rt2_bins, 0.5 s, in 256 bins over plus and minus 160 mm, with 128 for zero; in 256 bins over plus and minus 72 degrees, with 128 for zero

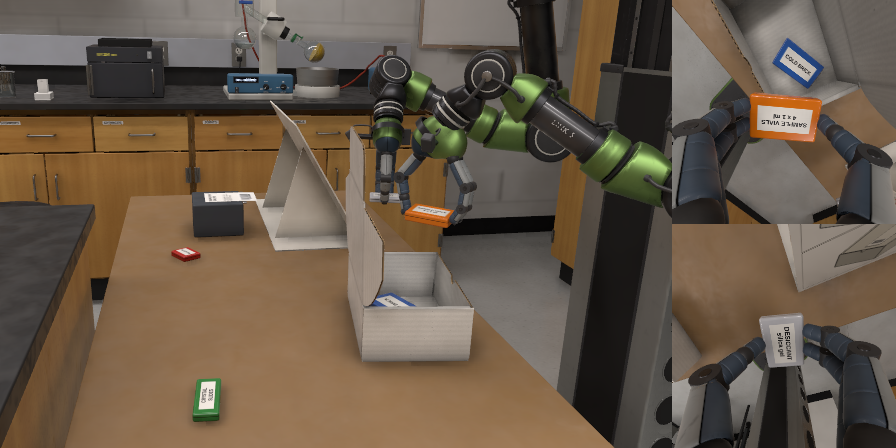R 321 -262 132, 0 0 -100, -40 -92 0, 40, tips 0 -29 145, 12 28 146, -12 28 146. L 359 8 172, 8 7 -99, 67 -74 0, 70, tips 0 44 145, 12 -43 147, -12 -43 147. Base. Camera 877 943 464, -34 -90 -29, -94 34 3

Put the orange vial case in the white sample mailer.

0 131 132 128 127 128 128 204 128 128 128 128 128 128 128 128 128 131 132 127 127 128 128 144 128 128 128 128 128 128 128 128 128 155 166 133
